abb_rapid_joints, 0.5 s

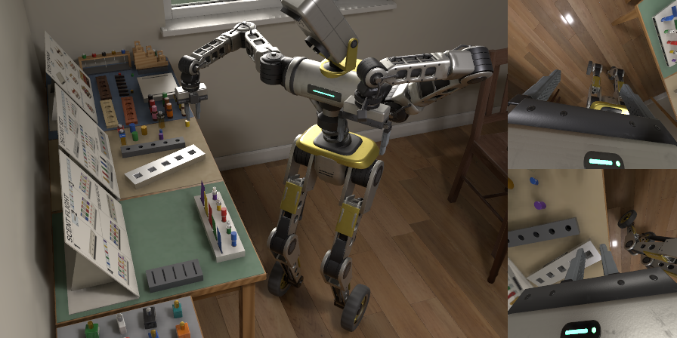R joints 89 133 -95 125 -93 85 120, 145 -512 938, 0 0 -100, -79 61 0, 28. L joints -16 136 44 111 138 -90 46, 337 222 1190, 0 0 -100, 0 -100 0, 110. Torso joints 419. Base. Camera 1532 627 2015, -68 -43 -60, -53 85 0
T_ROB_R: MoveAbsJ [88.9,132.6,-95.2,124.9,-92.6,84.6,120.0], vmax, fine, tool0;
T_ROB_R: g_MoveTo 28.0;
T_ROB_L: MoveAbsJ [-16.0,136.4,43.8,110.7,138.0,-89.8,45.5], vmax, fine, tool0;
T_ROB_L: g_MoveTo 110.0;
Set_torso [418.9];
Set_base [0.0,0.0,0.0];

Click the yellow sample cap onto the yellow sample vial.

T_ROB_R: MoveAbsJ [89.3,139.9,-96.0,106.3,-91.7,83.6,114.0], vmax, fine, tool0;
T_ROB_L: MoveAbsJ [-16.0,136.3,43.7,110.9,137.9,-89.6,45.6], vmax, fine, tool0;
Set_torso [420.2];
